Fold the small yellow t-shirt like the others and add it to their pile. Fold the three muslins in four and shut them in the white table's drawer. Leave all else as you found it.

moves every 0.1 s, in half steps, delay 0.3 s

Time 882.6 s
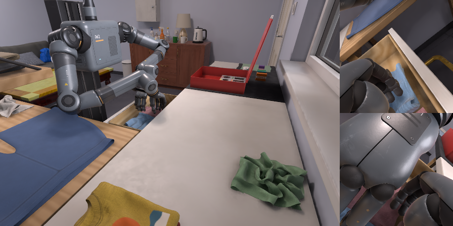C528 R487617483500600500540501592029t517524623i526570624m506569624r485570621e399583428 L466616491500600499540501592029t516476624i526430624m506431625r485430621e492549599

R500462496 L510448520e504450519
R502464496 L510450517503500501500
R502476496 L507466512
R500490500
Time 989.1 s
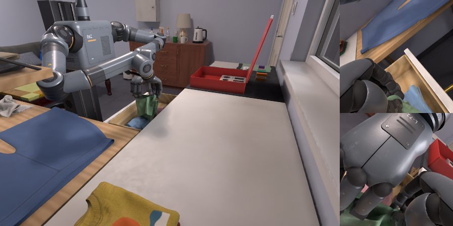C528 R483596475500600500540500591000t518549619i525562624m506560624r487556621e398559413 L464598485500600500540500592000t517452619i525439624m506441624r487444621e487540594

R508522521 L508522521
R509520523 L511522522
R509520523 L511520522
R511522522 L509520523
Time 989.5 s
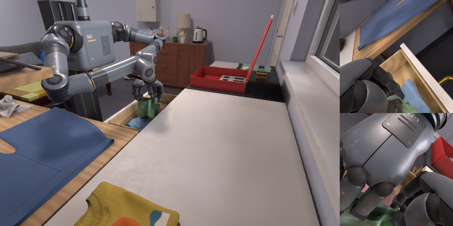C528 R485601479499600500540501591000t518549619i525562624m506560624r487556621e400561416 L465603488500600500540500592000t517452619i525439624m506441624r487444621e486541598

R509522523 L508522521
R509520523 L508522521
R509522523499498498500 L508522521
R509522523 L511522522
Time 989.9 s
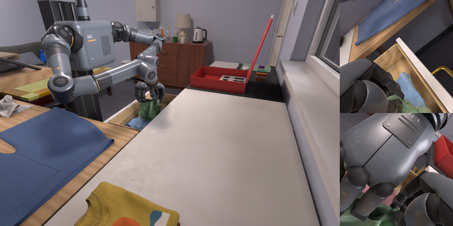C528 R487606484499600500540501591000t518549619i525562624m506560624r487556621e403564419 L467608493500600500540500592000t517452619i525439624m506441624r487444621e484541602

R508520521 L511520522
R509520523 L509520523
R509520523 L509520523
R508520525 L509520523
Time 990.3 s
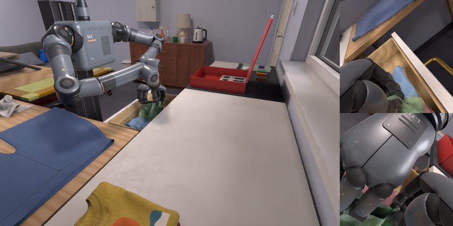C528 R489611488500600499540501592000t518549619i525562624m506560624r487556621e406566422 L470613498500600500540500592000t517452619i525439624m506441624r487444621e482542606

R510520524 L509520523
R510520524 L511520522
R511522522 L512520523
R511520522 L509520523
